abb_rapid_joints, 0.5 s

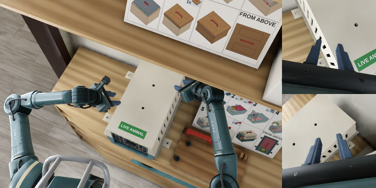R joints 119 35 -110 68 -46 60 -32, 625 -138 1224, 35 57 -75, 85 -53 -1, 34. L joints 85 44 -62 116 -103 83 32, 485 100 1161, 47 -36 -80, -61 -79 0, 34. Torso joints 444. Base. Camera 102 -188 2248, 38 16 -91, 40 -92 0
T_ROB_R: MoveAbsJ [118.6,34.6,-110.4,67.7,-45.6,59.7,-32.5], vmax, fine, tool0;
T_ROB_R: g_MoveTo 33.8;
T_ROB_L: MoveAbsJ [84.5,43.6,-62.0,115.8,-103.0,83.0,32.2], vmax, fine, tool0;
T_ROB_L: g_MoveTo 34.2;
Set_torso [444.5];
Set_base [0.0,0.0,0.0];

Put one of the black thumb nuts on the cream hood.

T_ROB_R: MoveAbsJ [118.6,34.6,-110.4,67.8,-45.6,59.7,-32.5], vmax, fine, tool0;
Set_base [-22.0,-87.1,0.2];
